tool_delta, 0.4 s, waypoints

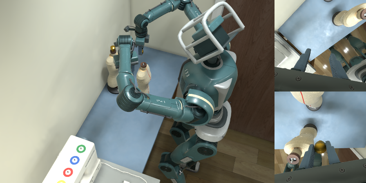R 24 1214 1284, 0 100 0, 15 0 99, 29. L -50 1121 1020, 1 100 0, 96 -1 29, 49. Base. Camera 1567, 0 78 63, 100 0 0

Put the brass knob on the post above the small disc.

R481436458500500492472 L500500500 B500500500
